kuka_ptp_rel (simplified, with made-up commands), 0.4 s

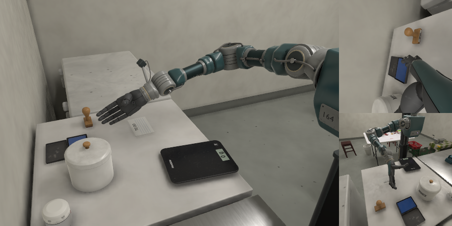R joints 12 78 -22 97 -134 17 -30, 622 -424 135, 82 57 -5, 45 -69 -57, 96, tips 15 -37 107, 21 130 107, 4 130 108, -13 131 104, -31 124 85. Torso joints 717. Camera 722 382 581, -32 -80 -50, -93 37 0

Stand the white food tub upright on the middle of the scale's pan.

PTP_REL {A1 17.89, A2 -1.61, A3 -23.20, A4 -6.57, A5 8.62, A6 -14.75, A7 -19.81}
